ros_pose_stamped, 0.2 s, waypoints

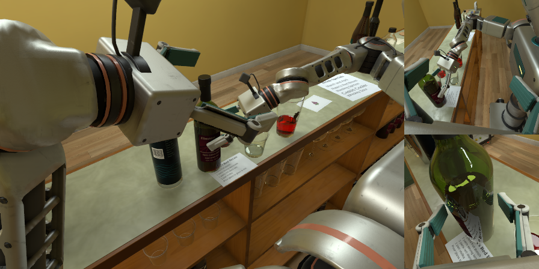R 529 133 123, 41 76 -50, 88 -48 0, 97. L 286 270 403, 17 -93 -34, -95 -6 -30, 144. Camera 28 495 568, 67 -45 -59, -59 -81 -5
right_pose: {position: {x: 0.5291, y: 0.1328, z: 0.1227}, orientation: {x: -0.744, y: -0.443, z: -0.430, w: 0.256}}
right_gripper: {position: 0.0971}
left_pose: {position: {x: 0.2859, y: 0.2700, z: 0.4032}, orientation: {x: 0.536, y: -0.619, z: 0.494, w: 0.293}}
left_gripper: {position: 0.1440}

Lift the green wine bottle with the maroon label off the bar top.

right_pose: {position: {x: 0.5365, y: 0.1466, z: 0.1147}, orientation: {x: -0.743, y: -0.442, z: -0.432, w: 0.256}}
left_pose: {position: {x: 0.2858, y: 0.2701, z: 0.4032}, orientation: {x: 0.535, y: -0.619, z: 0.494, w: 0.293}}
